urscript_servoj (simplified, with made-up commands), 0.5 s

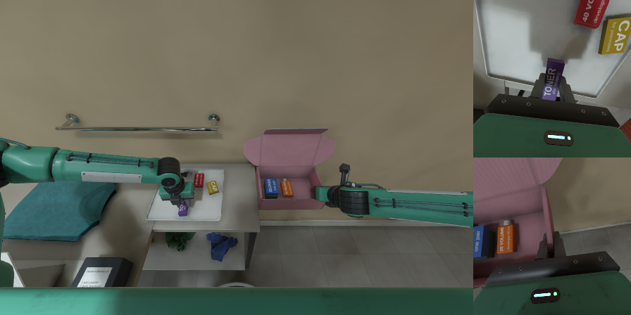R joints 84 69 -123 127 14 -54 93, 516 -332 85, 66 0 -75, 0 -100 0, 9. L joints 85 46 -116 117 72 -65 79, 469 209 53, 1 0 -100, 6 -100 0, 29. Torso joints 693. Base. Head 0 47. Camera 135 -1 684, 68 0 -73, 0 -100 0
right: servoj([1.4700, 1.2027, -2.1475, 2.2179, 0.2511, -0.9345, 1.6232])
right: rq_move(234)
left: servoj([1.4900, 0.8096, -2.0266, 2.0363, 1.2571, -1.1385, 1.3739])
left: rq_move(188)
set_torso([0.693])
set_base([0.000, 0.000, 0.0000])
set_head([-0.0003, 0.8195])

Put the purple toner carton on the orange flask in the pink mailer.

right: servoj([1.4691, 1.2078, -2.1458, 2.2188, 0.2477, -0.9253, 1.6278])
right: rq_move(255)
left: servoj([1.5952, 0.6134, -1.9236, 1.9897, 1.4366, -1.2489, 1.4425])
left: rq_move(210)
